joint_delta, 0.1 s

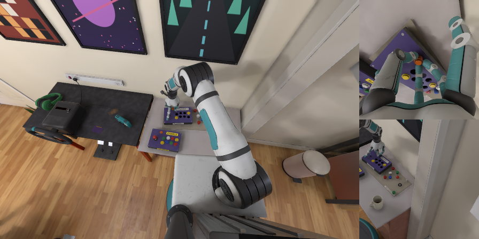R joints -27 66 77 0 36 116, 608 278 62, 0 0 -100, 0 -100 0, 18, tips 0 -17 146, 89 -29 145, 10 13 146, -10 14 146, -100 -33 140. Torso joints 696. Camera 9 193 970, 48 3 -87, 6 -100 0

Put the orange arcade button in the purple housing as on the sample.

R500503499500498500501t500500500i500500500m500500500r500500500l500500500
